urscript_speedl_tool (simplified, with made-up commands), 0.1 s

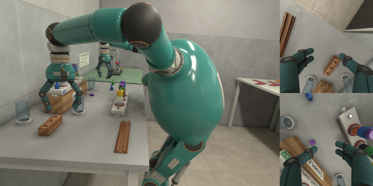R -222 238 1177, 0 100 0, 89 0 -46, 46, tips 0 -32 145, 12 31 147, -12 31 146. L -253 232 583, -1 100 -1, -89 -1 -45, 66, tips 0 42 146, 12 -41 147, -12 -41 146. Base. Camera 386, 2 28 96, 100 -7 0

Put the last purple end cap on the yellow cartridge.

right: speedl(in_tool([-0.033, -0.080, 0.073, 0.00, 0.00, 0.68]), a=5)
right: rq_move(162)
right: set_thumb([0.000, 0.000, 0.000])
right: set_index([0.000, 0.000, 0.000])
right: set_middle([0.000, 0.000, 0.000])
left: speedl(in_tool([0.000, 0.000, 0.000, 0.00, 0.00, 0.00]), a=5)
left: rq_move(120)
left: set_thumb([0.000, 0.000, 0.000])
left: set_index([0.000, 0.000, 0.000])
left: set_middle([0.000, 0.000, 0.000])
set_base([0.000, 0.000, 0.00])
